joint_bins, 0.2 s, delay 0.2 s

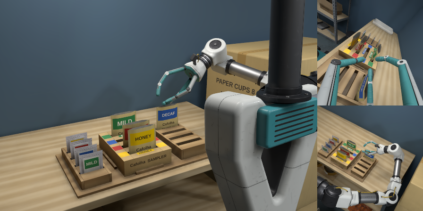R joints 70 54 -53 80 -55 80 -159, 601 -133 179, 0 84 -55, 100 0 -1, 39, tips 0 -26 199, 23 13 199, -22 13 199. Torso joints 274. Camera -317 448 538, 81 -49 -33, -52 -85 0

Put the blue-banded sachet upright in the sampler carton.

129 127 128 125 127 129 127 57 128 128 128 128 128 128 128 128 128 128
